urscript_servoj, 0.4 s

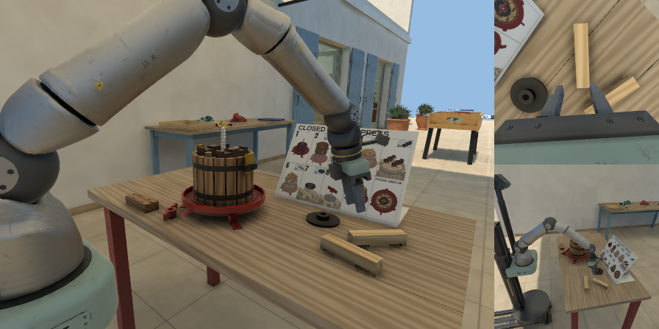R joints 24 46 5 81 -14 40 32, 647 -260 108, 18 -17 -97, -69 -72 0, 43. Torso joints 462. Base. Camera -27 -483 361, 74 63 -23, 65 -76 1
servoj([0.4248, 0.7983, 0.0821, 1.4189, -0.2401, 0.7034, 0.5522])
rq_move(155)
set_torso([0.462])
set_base([0.000, 0.000, 0.0000])

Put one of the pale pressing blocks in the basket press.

servoj([0.4448, 0.8354, 0.0750, 1.3801, -0.2325, 0.6956, 0.5477])
